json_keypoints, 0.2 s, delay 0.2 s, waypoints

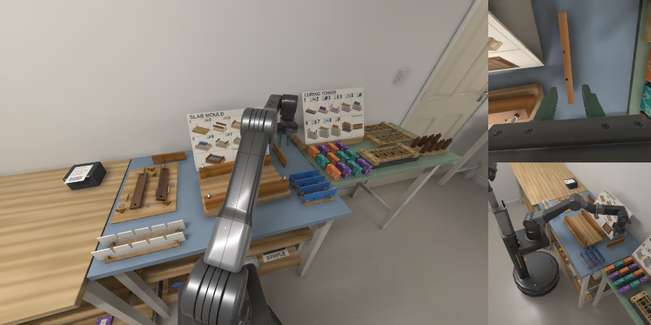R 648 -442 967, 0 0 -100, -4 -100 0, 38. Base. Camera -85 -25 1491, 75 -20 -62, -26 -97 0
{"arm": {"points": [648.1, -441.7, 1086.6, 649.3, -413.1, 966.5, 646.8, -470.8, 966.6]}, "base": [0.0, 0.0, 0.000]}

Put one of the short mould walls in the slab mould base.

{"arm": {"points": [648.4, -441.7, 1042.1, 649.8, -412.4, 922.2, 647.8, -470.1, 922.0]}, "base": [0.0, -0.1, 0.000]}
